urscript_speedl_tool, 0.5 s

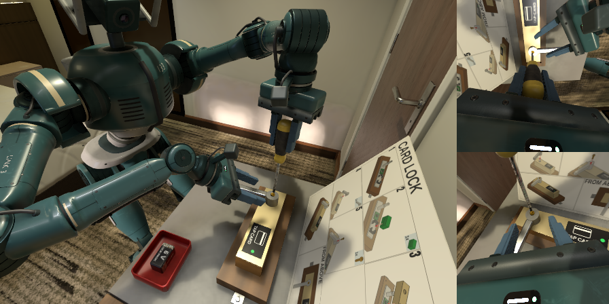R 71 407 392, 83 55 12, 14 1 -99, 58. L 116 268 397, -1 100 -1, -76 0 66, 29. Base. Camera 524, 1 59 80, 100 -1 0

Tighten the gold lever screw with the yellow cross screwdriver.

speedl(in_tool([0.000, 0.000, 0.000, 0.00, 0.00, 0.00]), a=5) # right
rq_move(120) # right
speedl(in_tool([-0.001, -0.005, 0.001, -0.01, 0.00, -2.14]), a=5) # left
rq_move(254) # left
set_base([0.000, 0.000, 0.000])
